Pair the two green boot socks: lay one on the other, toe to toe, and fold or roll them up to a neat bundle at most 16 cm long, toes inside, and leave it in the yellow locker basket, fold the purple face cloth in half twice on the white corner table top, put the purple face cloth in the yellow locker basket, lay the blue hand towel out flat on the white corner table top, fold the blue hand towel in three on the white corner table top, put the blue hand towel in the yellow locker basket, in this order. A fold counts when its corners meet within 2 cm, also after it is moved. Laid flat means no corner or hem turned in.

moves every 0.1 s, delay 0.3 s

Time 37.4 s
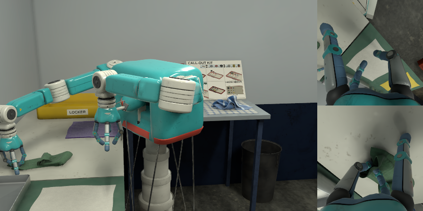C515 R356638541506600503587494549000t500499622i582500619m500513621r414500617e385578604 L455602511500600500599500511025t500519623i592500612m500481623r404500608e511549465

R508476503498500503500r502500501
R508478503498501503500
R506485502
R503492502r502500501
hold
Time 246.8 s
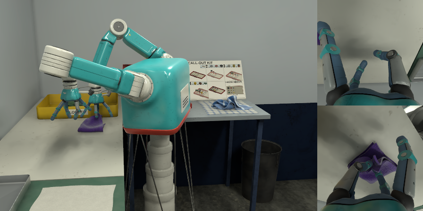C515 R415625666500600500505500400001t500499622i576500621m500514622r416500618e444513696 L405601585500600501576500435025t500519623i595500610m500481623r404500608e415533514

R501483483
R501481479
R502481477
R502484475
R501487473
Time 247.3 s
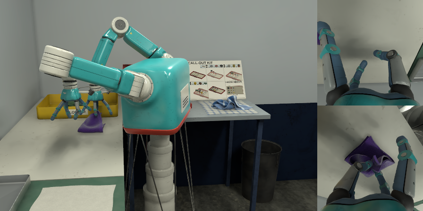C515 R415618658500600500505500400001t500499622i576500621m500514622r416500618e446510693 L405601585500600501576500435025t500519623i595500610m500481623r404500609e415533514

R501491472
R501494473
R502497477
R502500483
R501504495
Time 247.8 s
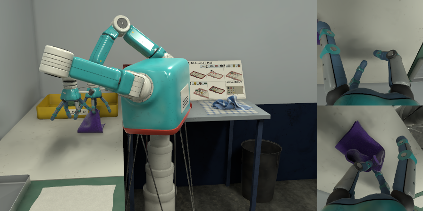C515 R416613645500600500505500400001t500499622i576500621m500514622r416500618e448509687 L405601585500600501576500435025t500519623i595500610m500481623r404500609e415533514

R500507507
R500509519
R500510525
R500511525
R500512524
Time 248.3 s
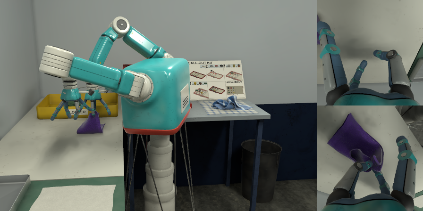C515 R416615642500600500505500400001t500499622i576500621m500514622r416500618e447511682 L405601585500600501576500435025t500519623i595500610m500481623r404500609e415533514

R501514522
R500515520e493507511
R501515518
R500514515
R500513513
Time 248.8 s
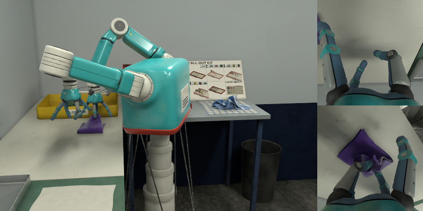C515 R415623655500600500505500400001t500499622i576500621m500514622r416500618e445512689 L405601585500600501576500435025t500519623i595500610m500481623r404500609e415533514

R501511510
R501508507
R501505504
hold
hold
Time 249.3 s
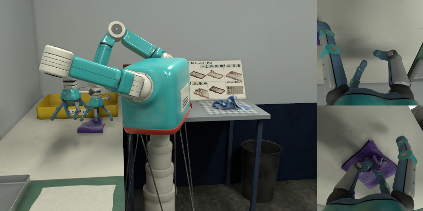C515 R415630662500600500505500400001t500499622i576500621m500514622r416500618e442516692 L405601585500600501576500435025t500519623i595500610m500481623r404500609e415533514

hold
hold
R500499500
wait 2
R501499501t500525478i501500500m500463470r498500499
R501498503t500512489i508500496m500475484r496500497
R500498504t500495498i515500491m500492497r491500493
R500499504t500489501i513500492m500500501r492500494
R501499503t500486501i511500492m500504502r493500494
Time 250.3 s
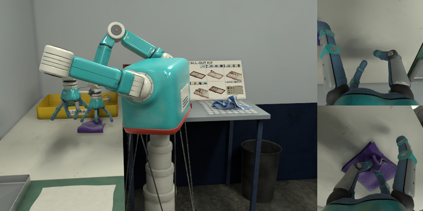C515 R415631663500600500505500400001t500499622i577500621m500514622r416500618e441517692 L405601585500600501576500435025t500519623i595500610m500481623r404500609e415533514

R501498503t500488501i508500494r494500495
R500498503t500491500m500507501
R500499503t500497500i504500497m500504500
R500499503t500497500m500506499
R501498503
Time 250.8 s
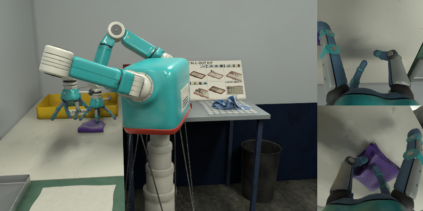C515 R415631665500600500505500400019t500482623i593500611m500515624r407500611e441517693 L405601585500600501576500435025t500519623i595500610m500481623r404500608e415533514

R501498503t500495500m500506500
R500499504
R500499506
R501499508
R501499510
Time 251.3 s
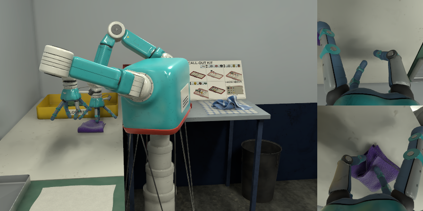C515 R415631667500600500505500400032t500477623i596500609m500522623r404500609e441516695 L405601585500600501576500435025t500519623i595500610m500481623r404500609e415533514

R500499511
R500499511
R500498511
R500495511
R500492509
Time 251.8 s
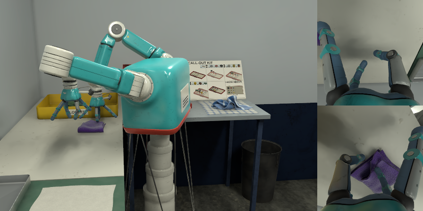C515 R415631672500600500505500400035t500475623i596500609m500524623r404500609e441516698 L405601585500600501576500435025t500519623i595500610m500481623r404500609e415533514

R500487507
R500482504
R501478500
R501477496
R501479493
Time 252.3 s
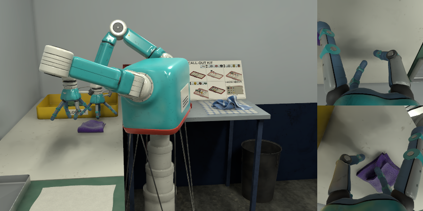C515 R414627677500600500505500400035t500475623i596500609m500524623r404500609e443514703 L405601585500600501576500435025t500519623i595500610m500481623r404500609e415533514

R501482490
R501488491
R501492492
hold
hold
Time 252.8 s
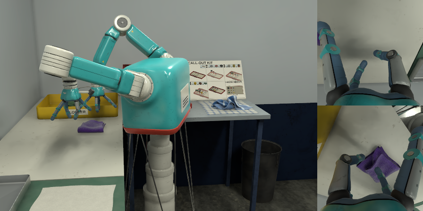C515 R415617674500600500505500400035t500475623i596500609m500524623r404500609e448508705 L405601585500600501576500435025t500519623i595500610m500481623r404500608e415533514

hold
R498502497
R495505493
R491510488
R488514484
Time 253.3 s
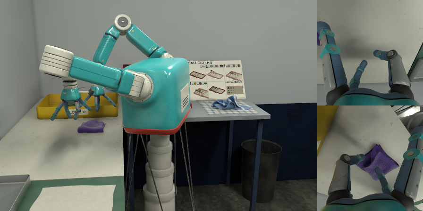C515 R415616673500600500505500400035t500475623i596500609m500524623r404500609e449507704 L405601585500600501576500435025t500519623i595500610m500481623r404500608e415533514

R489516486
R491517492
R495517499499500501500
R498516503
R500513505
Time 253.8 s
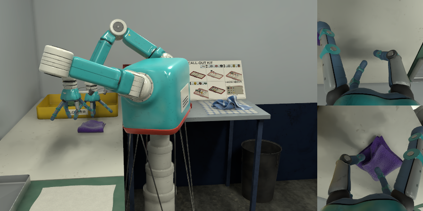C515 R409624666500600500505500400035t500475623i596500609m500524623r404500609e443514698 L405601585500600501576500435025t500519623i595500610m500481623r404500608e415533514

R499510507
R500508509
R500505509e497506508
R500503509
R500502508
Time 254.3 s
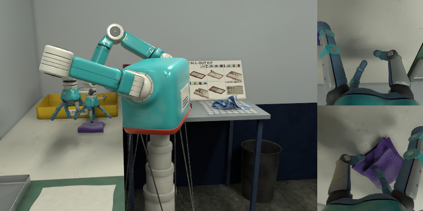C515 R408632669500600499505499400036t500475623i596500609m500524623r404500609e439519697 L405601585500600501576500435025t500519623i595500610m500481623r404500609e415533514

R500500506
R500499504
R500499503
hold
hold
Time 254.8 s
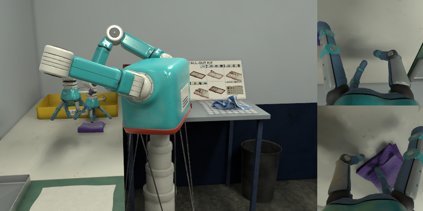C515 R407633673500600499505499400036t500475623i596500609m500524623r404500609e439521701 L405601585500600501576500435025t500519623i595500610m500481623r404500609e415533514

hold
R501495500
R501491500
R503483499501500500500
R506476497
R510470495
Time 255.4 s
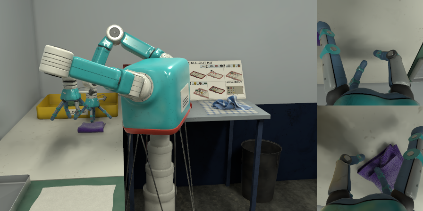C515 R407632673500600499505499400036t500475623i596500609m500524623r404500609e439521702 L405601585500600501576500435025t500519623i595500610m500481623r404500608e415533514

R512469494
R511475495
R507483496
R504491498
hold
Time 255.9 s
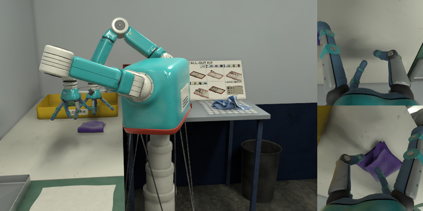C515 R411619671499600500505500400036t500475623i596500609m500524623r404500609e445512702 L405601585500600501576500435025t500519623i595500610m500481623r404500609e415533514

hold
hold
R500500496t500492500m500508500
R500501491
R499504484
R498506479
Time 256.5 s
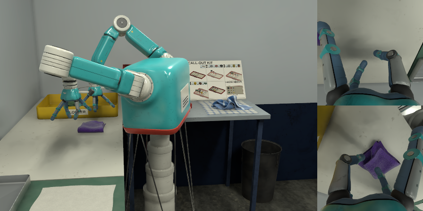C515 R412616670500600500505500400036t500475623i596500609m500525623r404500609e448509703 L405601585500600501576500435025t500519623i595500610m500481623r404500608e415533514

R498507476500500499500
R498507475
R499507476
R499506477
R499504483
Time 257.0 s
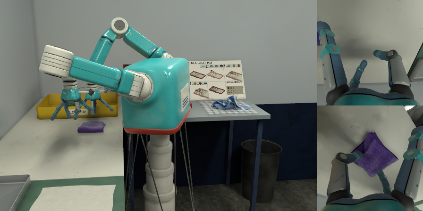C515 R411620660501600500505500400051t500467623i596500609m500532623r404500609e445512696 L405601585500600501576500435025t500519623i595500610m500481623r404500608e415533514

R500503489
R500501494
R501499498
hold
hold
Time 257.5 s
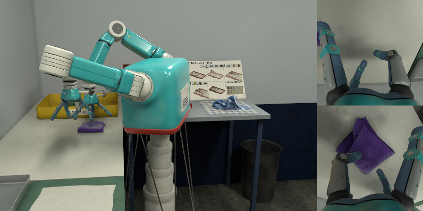C515 R411623651501600500505500400051t500467623i596500609m500532623r404500609e442516687 L405601585500600501576500435025t500519623i595500610m500481623r404500609e415533514

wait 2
R500504500
R500510500
R500516500500500501500
R501519500e492514500
R501516500e491515504
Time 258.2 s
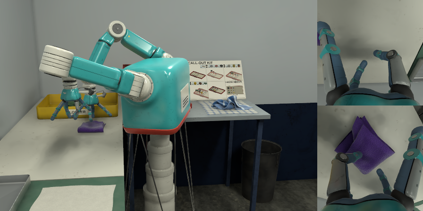C515 R411624651501600500505500400051t500467623i596500609m500532623r404500609e442516687 L405601585500600501576500435025t500519623i595500610m500481623r404500609e415533514

R500510500e494510504
R500503500e497504501
Re499501500
R501499500
hold
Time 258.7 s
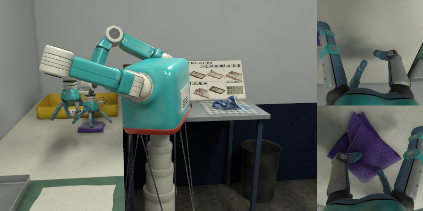C515 R410632651500600500505500400051t500467623i596500609m500532623r404500609e438522687 L405601585500600501576500435025t500519623i595500610m500481623r404500609e415533514

R501499500
R501501500
R501502500
R501503500
R501503500t500499500e497505503
R501503500
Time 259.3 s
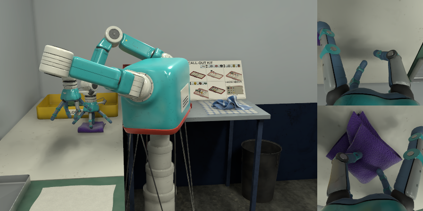C515 R410633651500600500505500400051t500468623i596500609m500532623r404500609e438523687 L405601585500600501576500435025t500519623i595500610m500481623r404500609e415533514

R501502500
R501502500m500501500
R501502500
R501502500499500500500
R501502500t500498501
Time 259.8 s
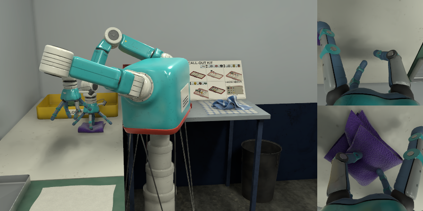C515 R410634651500600500505500400051t500468623i596500609m500532623r404500609e437524687 L405601585500600501576500435025t500519623i595500610m500481623r404500609e415533514

hold
R501503500t500502501m500496500
Rt500504501m500495500
hold
Rt500505500m500495500
Rt500501500m500495500
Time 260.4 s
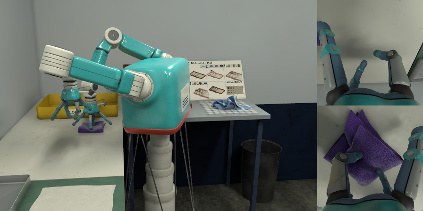C515 R410635651499600500505500400050t500468623i596500609m500532623r404500609e437524687 L405601585500600501576500435025t500519623i595500610m500481623r404500609e415533514

Rt500499500m500495500
Rt500499500m500495500
Rm500495500
Rm500494500
Rm500494500
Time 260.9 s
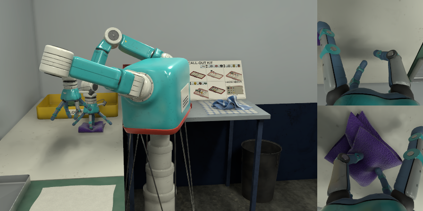C515 R410635651499600500505500400042t500470623i596500609m500526623r404500609e437524687 L405601585500600501576500435025t500519623i595500610m500481623r404500608e415533514

Rm500494499
Rt500499500m500494499
Rm500494499
Rm500494500
Rt500498501m500495500
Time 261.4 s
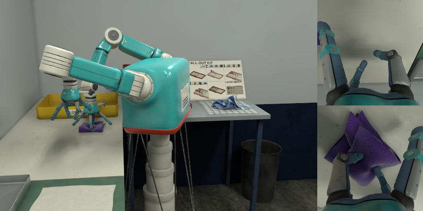C515 R410635651499600500505500400036t500470623i596500609m500520624r404500609e437524687 L405601585500600501576500435025t500519623i595500610m500481623r404500609e415533514

R502503500m500495500
Rm500494500
Rm500494500
Rm500493499
Rm500492499
